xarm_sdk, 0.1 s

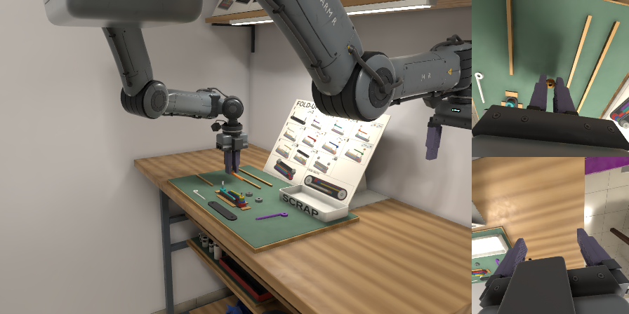R 636 -194 224, 0 0 -100, 0 -100 0, 94. L 451 432 58, -1 0 -100, 100 -1 -1, 16. Base. Camera -161 -628 452, 49 83 -28, 86 -51 0
right.set_servo_cartesian([636.5, -193.5, 223.7, 180.0, 0.0, 0.0])
right.set_gripper_position(850)
left.set_servo_cartesian([450.7, 431.8, 58.4, -179.6, 0.0, 89.2])
left.set_gripper_position(148)
base.move(0.0, 0.0, 0.0)

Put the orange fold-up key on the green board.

right.set_servo_cartesian([636.5, -193.8, 223.9, 180.0, 0.0, 0.0])
left.set_servo_cartesian([455.8, 440.4, 48.4, -179.8, 0.0, 89.2])
left.set_gripper_position(113)
base.move(-0.1, 0.1, 0.0)
